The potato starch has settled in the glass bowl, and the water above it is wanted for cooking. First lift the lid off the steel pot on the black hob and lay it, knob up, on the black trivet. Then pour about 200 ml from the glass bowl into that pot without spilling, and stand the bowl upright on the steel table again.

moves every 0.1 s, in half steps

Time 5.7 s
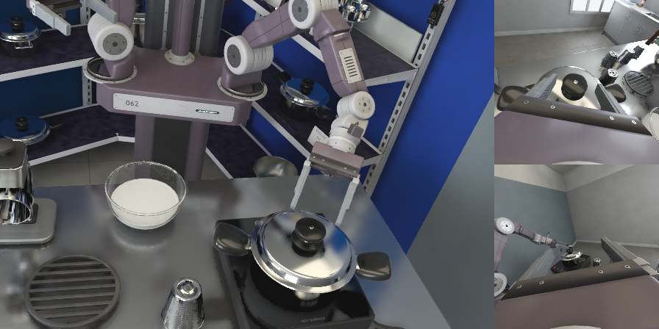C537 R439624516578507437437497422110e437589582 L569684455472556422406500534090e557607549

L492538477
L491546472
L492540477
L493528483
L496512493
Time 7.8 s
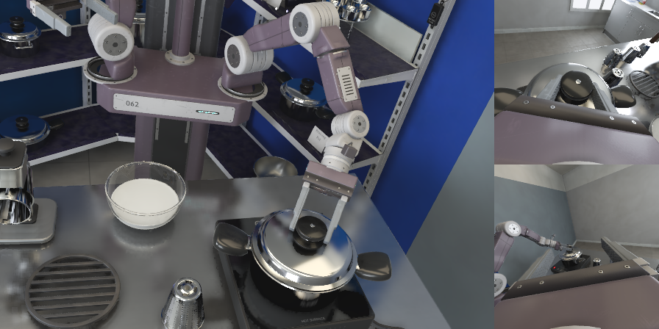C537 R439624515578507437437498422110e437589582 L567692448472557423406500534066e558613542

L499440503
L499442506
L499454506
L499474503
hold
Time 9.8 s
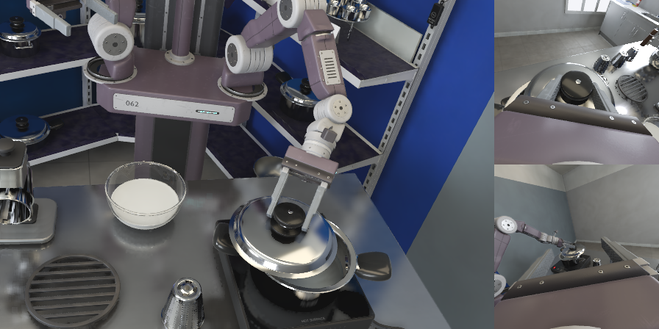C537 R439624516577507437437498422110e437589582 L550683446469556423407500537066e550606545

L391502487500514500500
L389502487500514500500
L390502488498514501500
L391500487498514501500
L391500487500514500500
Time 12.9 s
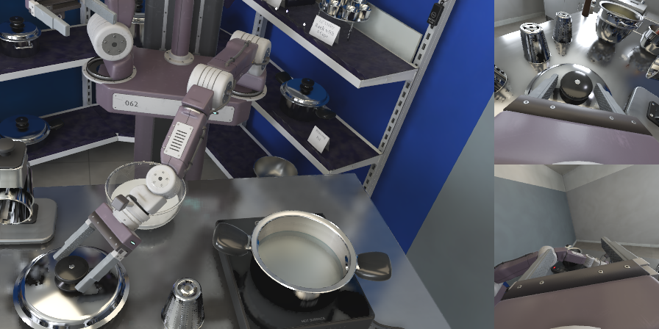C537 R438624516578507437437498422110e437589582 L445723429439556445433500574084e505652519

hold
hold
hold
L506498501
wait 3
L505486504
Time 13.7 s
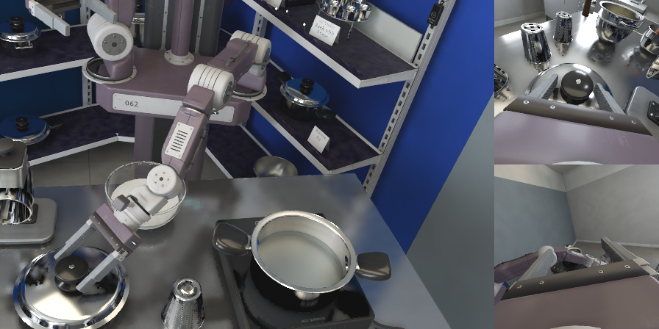C537 R438624516578507437437498422110e437589582 L445723429439556445433500574084e505652519

L509472511
L518454520
L525442531500502500500
L534438552498510497500
L539440570495518496460
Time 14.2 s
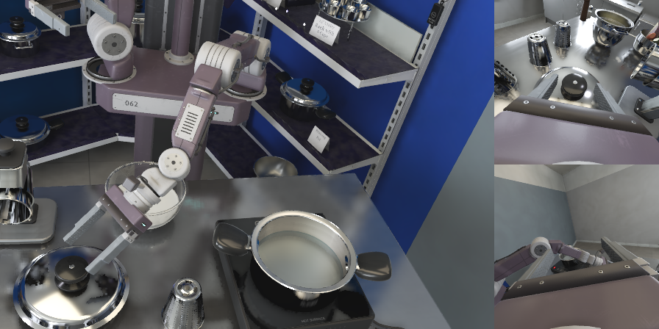C537 R438624516578507437437498422110e437589582 L450711435438556446435501576084e508636522

L540452579494526494460
L539464582493532493460
L537476586493534493468
L535484587493534493500
L536488589493536493500
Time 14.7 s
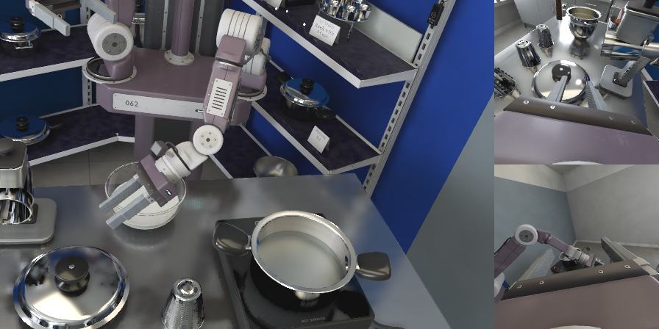C537 R439624516578507437437498422110e437589582 L460703456429556458456511589042e517619529

L536492589493536493500
L537496590493534493500
L536498591491536494500
L536498591491536494500
L536500589493536493500
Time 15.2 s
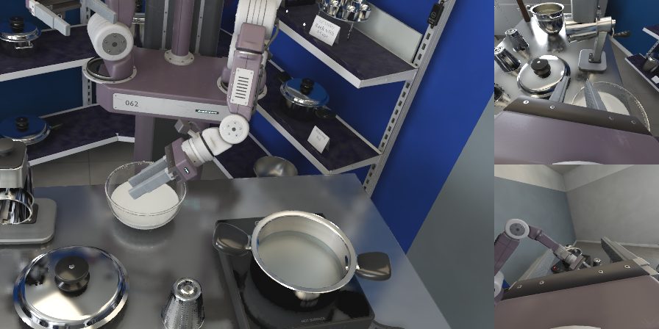C537 R439624516578507437437498422110e437589582 L469701478422558476486521597037e525612534

L536502589493534493500
L537502590493534493500
L537500590493536493500
L539500589493536493500
L539502589493534493500
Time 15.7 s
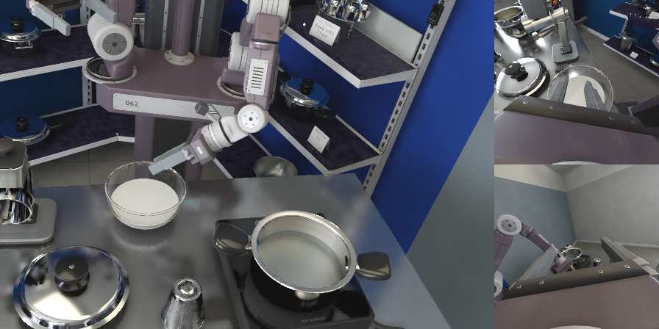C537 R439624516578507437437498422110e437589582 L479701501422562495516528595037e531606540

L537504590493534493500
L535508587495532492500
L531516580496528493500
L517528563497520495500
L506536542498514497500
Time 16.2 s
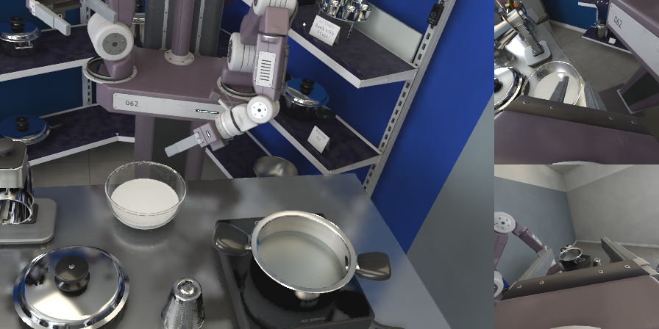C537 R439624516578507437437497422110e437589582 L486705521426566509539532586037e534603544

L496534519
L492528505
L494516502
L498506501
hold
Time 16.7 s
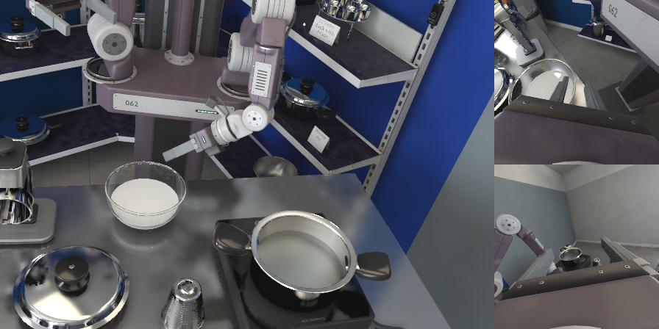C537 R439624516578507437437498422110e437589582 L485711523426567511542532585037e533606540

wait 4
L500500500
hold
L500500500
hold
hold
L494510499
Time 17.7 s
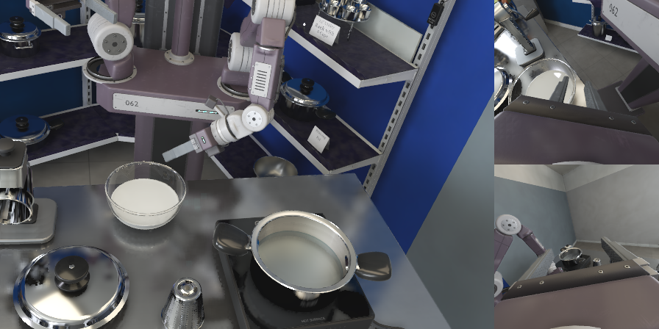C537 R439624516578507437437497422110e437589582 L485711523427567511542532585037e533606540

L489522498
L482540495
L477552494
L476554492
L478548493
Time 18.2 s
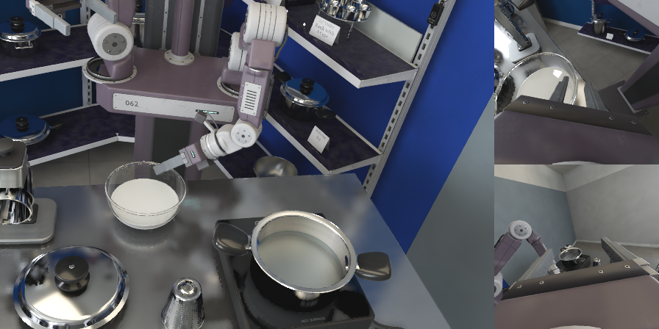C537 R439624516577507437437498422110e437589582 L479723522427567512542532585037e530615531

L483536497
L489526498
hold
L500504500
hold
L501498502500500500462
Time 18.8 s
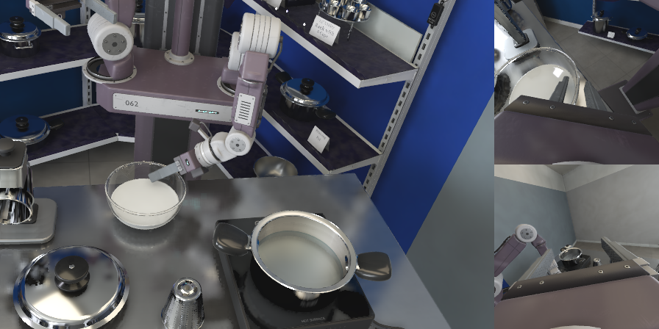C537 R439624516578507437437497422110e437589582 L477728521427567511542532585037e528620527

hold
hold
hold
hold
hold
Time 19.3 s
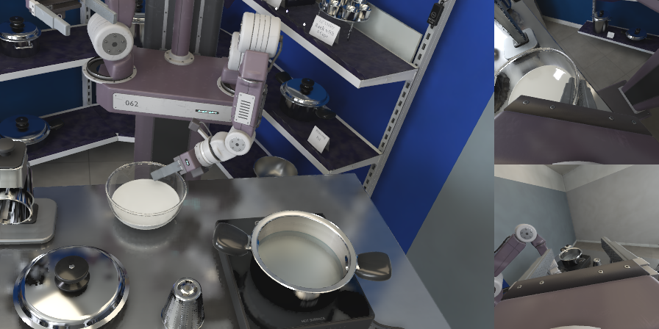C537 R439624516578507437437498422110e437589582 L477728521427567512542531585013e528620528

hold
hold
L500488500
L500476500
L500464500
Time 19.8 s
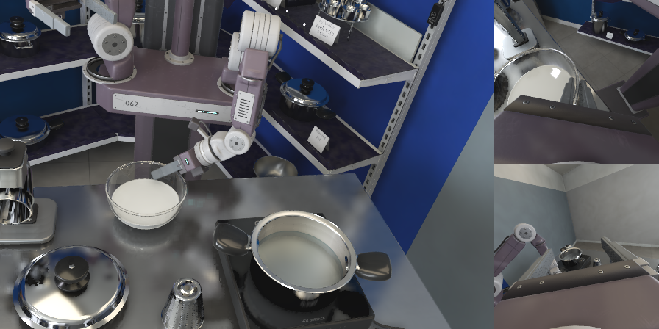C537 R439624516578507437437498422110e437589582 L477726521428568513543529586013e527618529

L500462500
L501474502
hold
hold
hold
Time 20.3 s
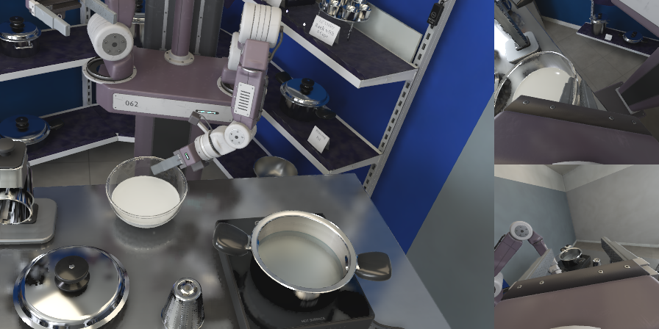C537 R439624516578507437437498422110e437589582 L477722521428568514543528586014e527615531

L502498499
L502506499
L502512499
L503516501
L504518502
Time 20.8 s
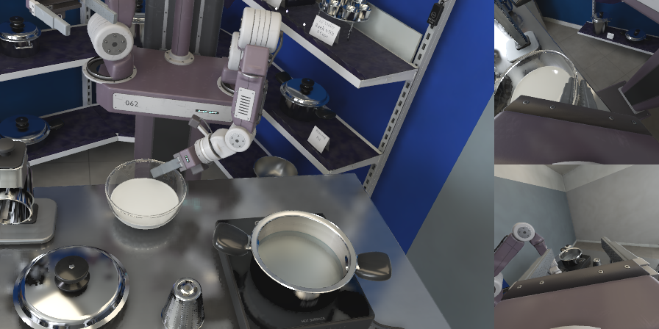C537 R439624516578507437437497422110e437589582 L477725521427567512542531585013e527618529

L503516501498500501520
hold
L501500502
hold
hold
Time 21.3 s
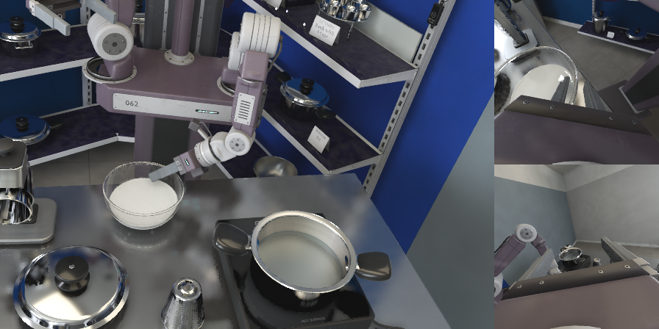C537 R439624516578507437437497422110e437589582 L477728521427567512543532585033e528620527

hold
hold
hold
hold
hold
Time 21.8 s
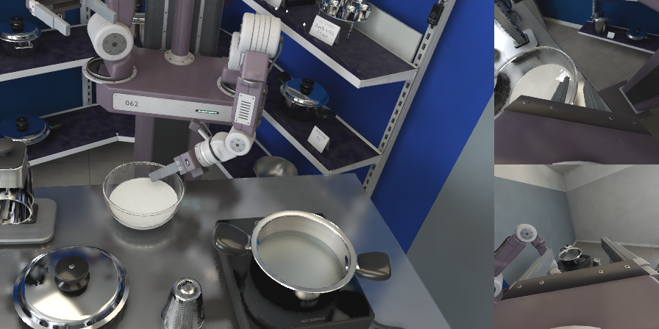C537 R439624516578507437437498422110e437589582 L477728521427567512542532585033e528620527

hold
hold
hold
hold
hold
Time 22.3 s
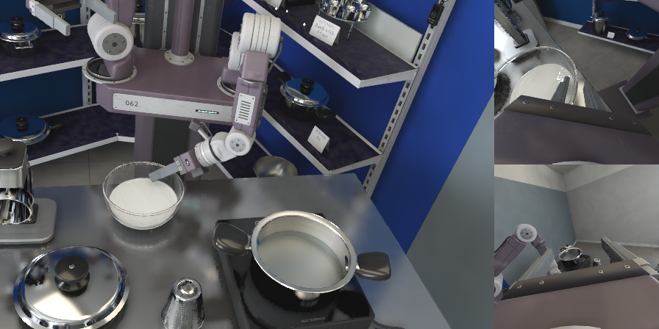C537 R439624516578507437437497422110e437589582 L477728521427567512542532585033e528620527

hold
hold
hold
hold
hold
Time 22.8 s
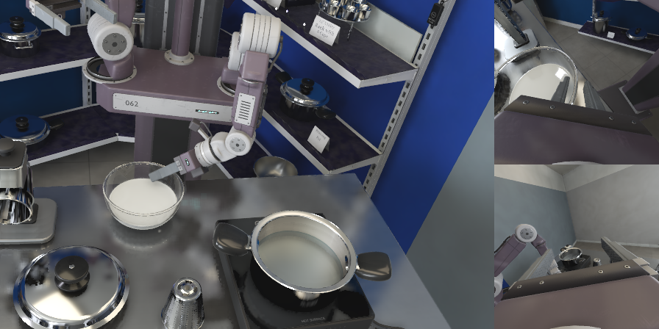C537 R439624516578507437437497422110e437589582 L477728521427567512542532585033e528620527

L500500500498500497500
L500502500497498492500
L500502500496496486500
L502504499495494482500
L503506498492492477500
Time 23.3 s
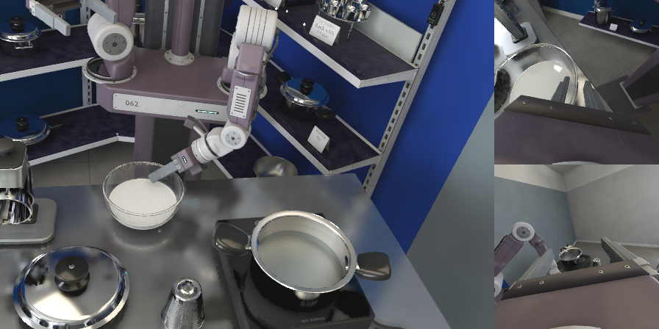C537 R439624516578507437437497422110e437589582 L477728521433574508543530585033e524616530

L503506498491490472500
L504504499491492472500
L504502499492494477500
L502502499495496484500
L502502499498496489500
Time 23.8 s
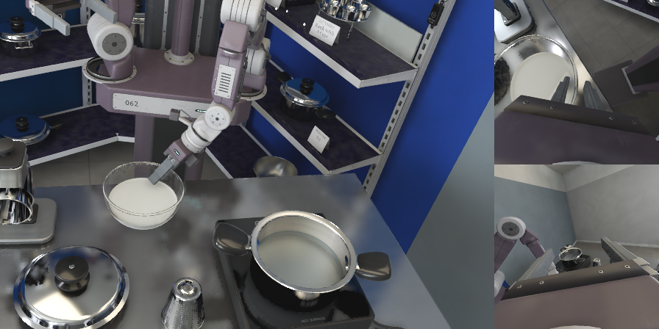C537 R438624516578507437437497422110e437589582 L478730520449586499544527586033e517610538

hold
hold
hold
L501500502500500500466
hold
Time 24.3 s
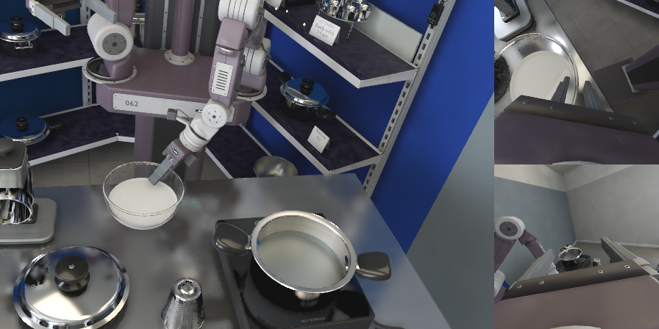C537 R439624516578507437437497422110e437589582 L478730520451587498543526586033e516609538

hold
hold
hold
hold
L501498497
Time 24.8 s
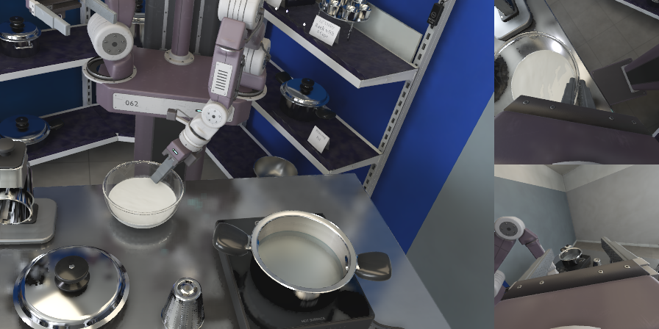C537 R439624516578507437437497422110e437589582 L478730520452588498543525587010e516609538

hold
hold
L502498499496500501500
hold
hold
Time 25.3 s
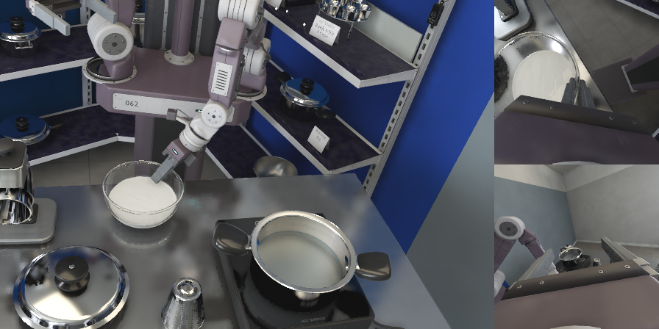C537 R439624516578507437437498422110e437589582 L478730520452588498543526587010e516609538

L501498497
hold
hold
L499490498
L499478498
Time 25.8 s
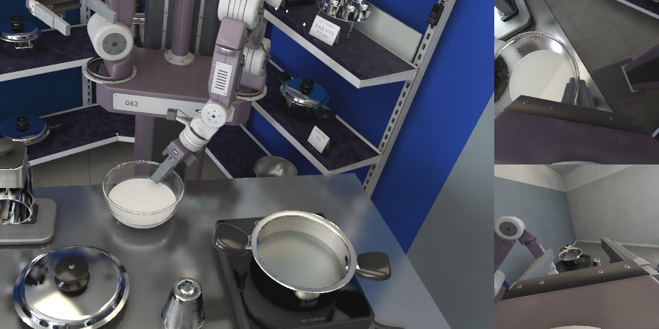C537 R439624516578507437437498422110e437589582 L478730521452588499543525587010e516609539

L499466496
L499460496
L499466498
L501470497
L502478496
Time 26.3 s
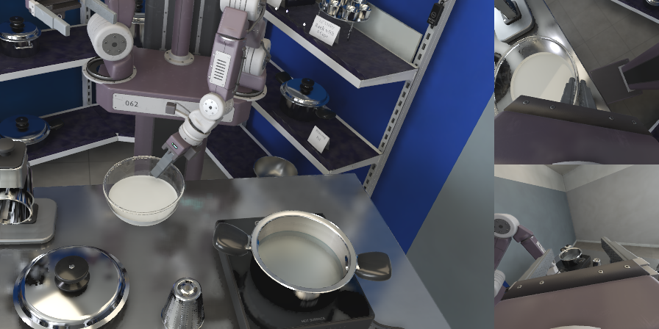C537 R439624516578507437437498422110e437589582 L478725521453588500544523587012e516605543

hold
hold
hold
L502486496491500504500
L502484496489500505500
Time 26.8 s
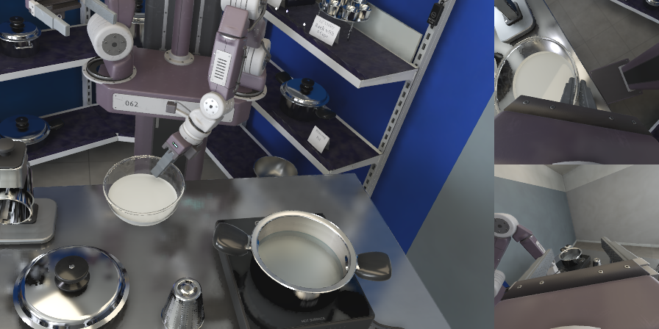C537 R439624516578507437437498422110e437589582 L478724520453588500544524587012e517605543

L502484496489500505500
hold
hold
hold
L501484497
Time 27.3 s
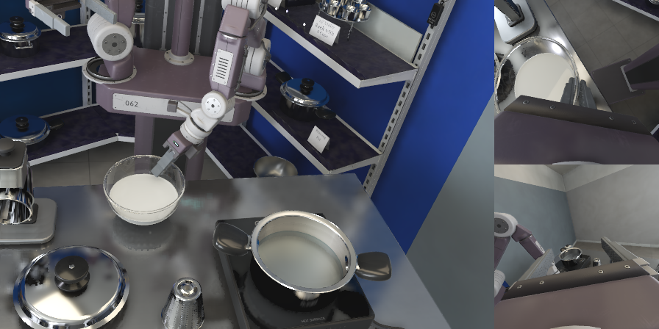C537 R439624516578507437437498422110e437589582 L478724520452588498543525587012e517605544

L501476497491500504500
L501466497
L501448497492498505500
L499434498493496504500
L503416493491490504500
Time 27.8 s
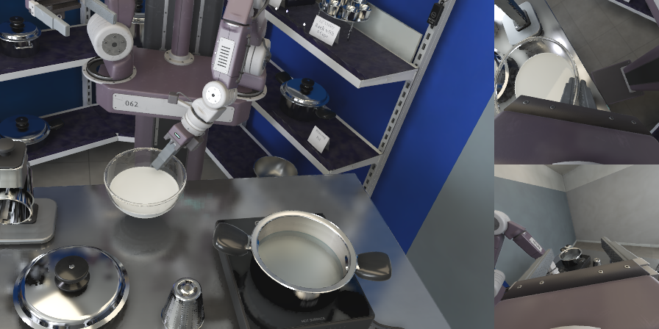C537 R439624516578507437437498422110e437589582 L478718520452588497542526587012e519600550

L510404489492486505500
L518402481492478505500
L529410471492472505500
L536422464490468507500
L543434460492466505500
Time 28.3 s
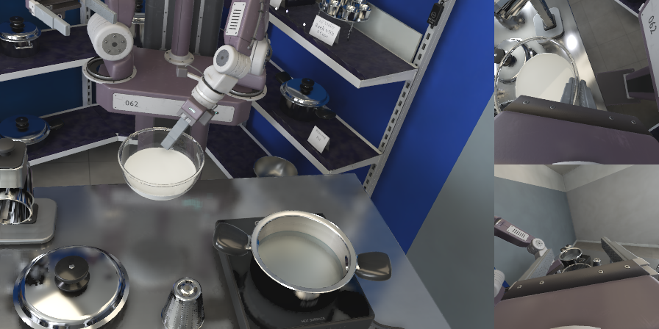C537 R439624516578507437437498422110e437589582 L483697516453587487524527593012e525591569

L549446454491466504500
L551454450489466502500
L556462447489466502500
L558468446489464502500
L561474443489464502500
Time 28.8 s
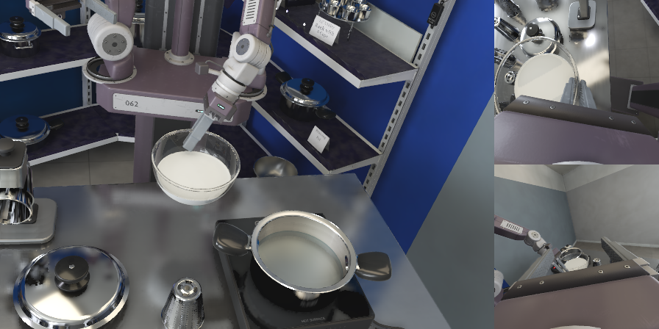C537 R439624516578507437437498422110e437589582 L497687503458586471490527596012e528590574

L561476443490464499500
L562480441490466499500
L563482440490466499500
L567484437490466499500
L571484437489468498500
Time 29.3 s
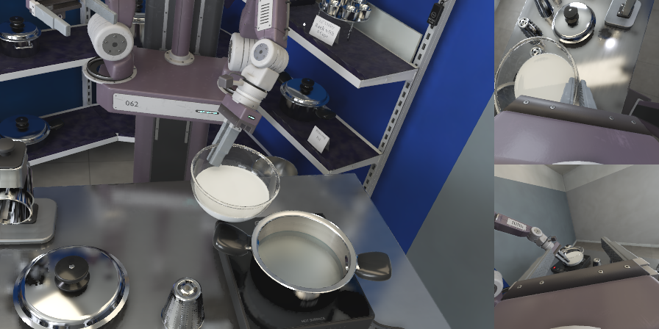C537 R439624516578507437437498422110e437589582 L513685488468586460460526588012e530591569

L573486440489474498500
L575488444490480495500
L570488454490486495500
L558488464491492494500
L542488477491496494500
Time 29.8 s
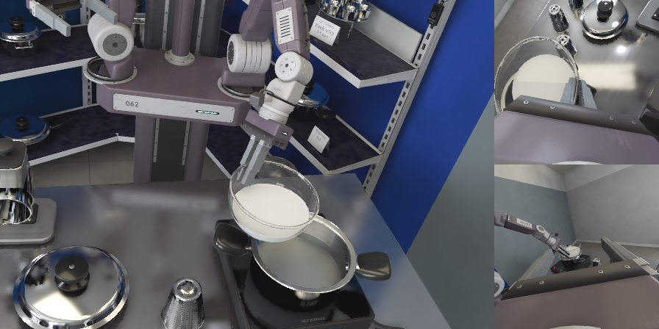C537 R439624515577507437437498422110e437589582 L531685475473585454447527580012e535595560

L529488486
L514486493491498494500
hold
hold
hold
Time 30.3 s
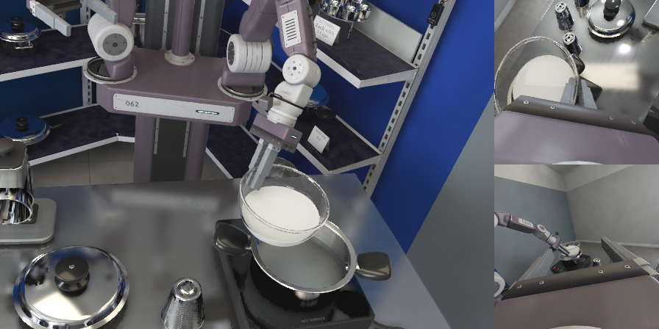C537 R439624516578507437437497422110e437589582 L534685473475585453446528579012e536595559

L501490502
L501490502493500493500
hold
L499488503493500493500
L499488503495500496500
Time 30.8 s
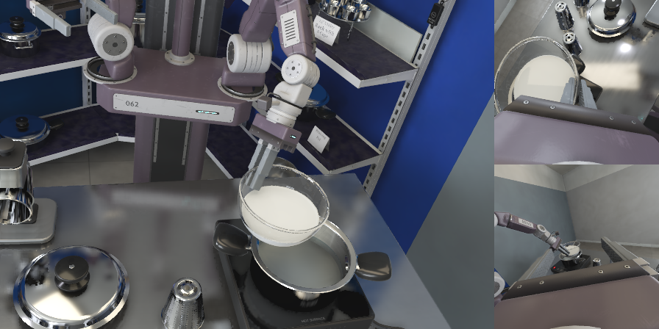C537 R439624516578507437437498422110e437589582 L534685473476585453446528579012e536595559

L497486502497500502500
L497484502499500510500
L498484501500500514500
L501482502501500516500
L501482502501500516500
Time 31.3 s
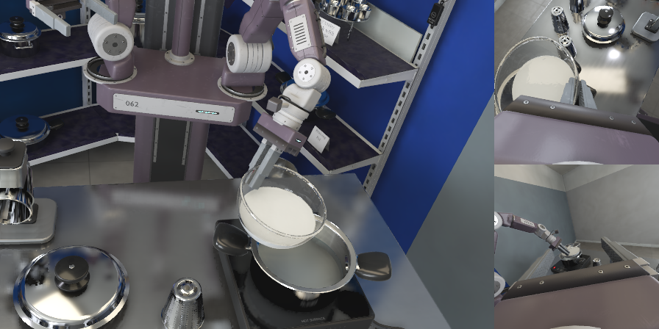C537 R439624515578507437437498422110e437589582 L533684473463583458444516581012e539597555

L503480501502498513500
L503480501500498514500
L503480501500500514500
L506482501499500513500
L506482501499500510500
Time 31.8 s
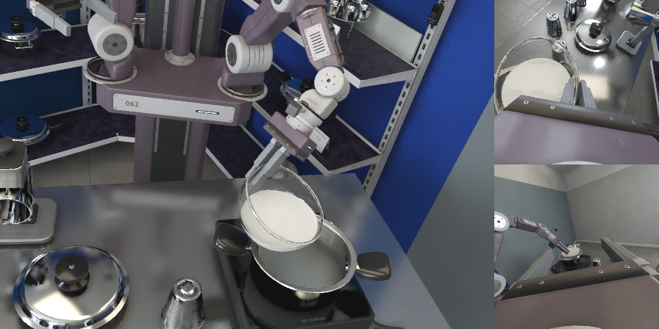C537 R439624516578507437437498422110e437589582 L534681473449578464442500582012e545601551

L506482498498500508500
L506482498497500507500
L504482499497498507500
L506480501497498507500
L506482501500500507500
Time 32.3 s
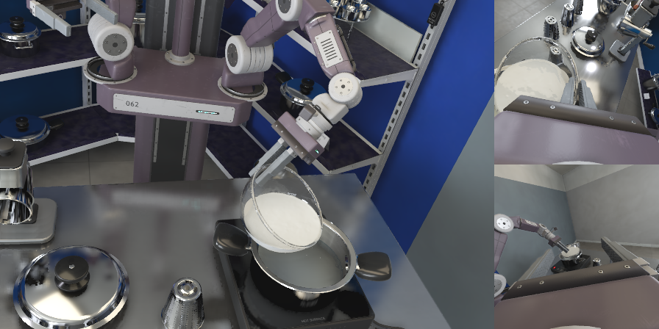C537 R439624515578507437437498422110e437589582 L535679472441574467442490581012e549604548

L507482500497500507500
L508484497497500507500
L508482497497500507500
L507484500499500506500
L507484500497500507500
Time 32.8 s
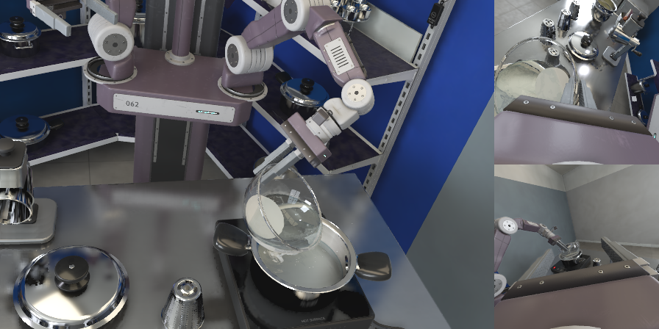C537 R439624515578507437437498422110e437589582 L537677472434569470444481581012e552608544

L506486501496500505500
L503488501
L501490502494500499500
hold
L498494501495500496500
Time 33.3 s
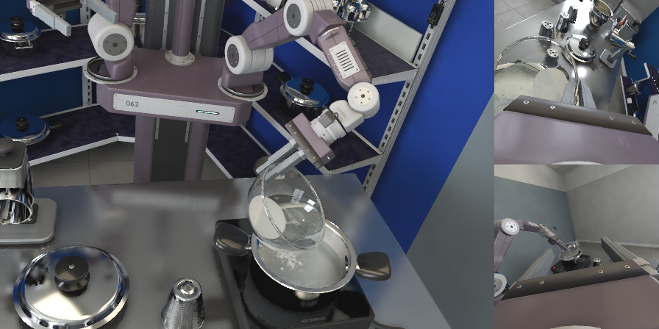C537 R439624516578507437437497422110e437589582 L538676471431566471445478580011e554610543

L497494502493500493500
L492498505491500487500
L489502509487500480500
L487508509485500474500
L487510509486500471500
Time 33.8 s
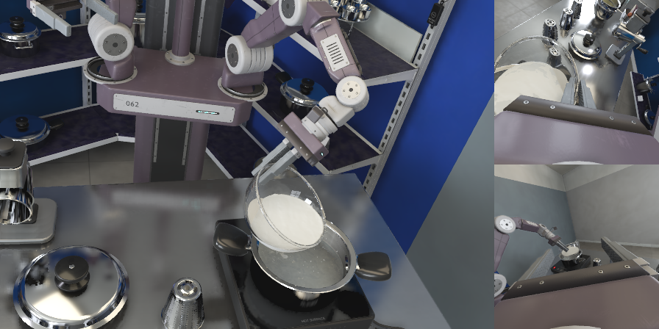C537 R439624516578507437437497422110e437589582 L536678472439572467442488581011e549605547

L489510509486502468500
L493508507485502469500
L495508503483500470500
L498504504482500469500
L499502503484500468500
